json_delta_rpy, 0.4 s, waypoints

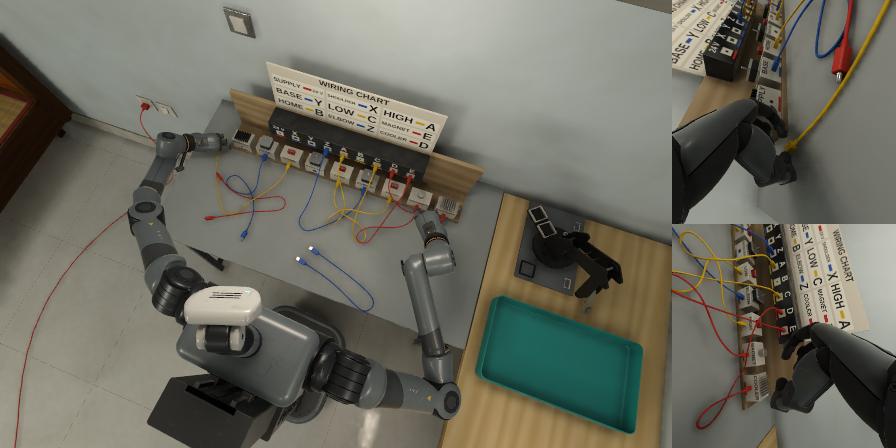R 569 -297 1005, 48 -26 -84, 65 74 14, 16, tips 18 23 107, 26 69 109, 6 44 75, -13 40 67. L 631 547 814, 53 11 -84, -43 89 -15, 11, tips 18 -27 107, 26 -65 109, 6 -44 75, -13 -40 66. Base. Camera 95 -193 2108, 31 14 -94, 41 -91 0

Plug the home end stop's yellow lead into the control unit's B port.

{"right": {"position": {"x": 0.0, "y": 0.0, "z": -0.1}, "thumb": {"thumb_x": 0.0, "thumb_y": -0.9, "thumb_z": 0.4}, "index": {"index_x": -0.2, "index_y": 0.1, "index_z": -0.1}, "middle": {"middle_x": 0.0, "middle_y": 0.0, "middle_z": 0.1}, "ring": {"ring_x": -0.2, "ring_y": 0.3, "ring_z": -0.5}}, "left": {"position": {"x": -1.3, "y": 0.4, "z": -10.2}, "rotation": {"roll": 0.1, "pitch": 0.0, "yaw": 0.2}, "grip": 0.05, "thumb": {"thumb_x": 0.1, "thumb_y": -3.5, "thumb_z": 0.0}, "index": {"index_x": -0.3, "index_y": 8.0, "index_z": 0.0}, "middle": {"middle_x": 0.0, "middle_y": 0.3, "middle_z": 0.5}, "ring": {"ring_x": -0.1, "ring_y": 0.0, "ring_z": 0.1}}}
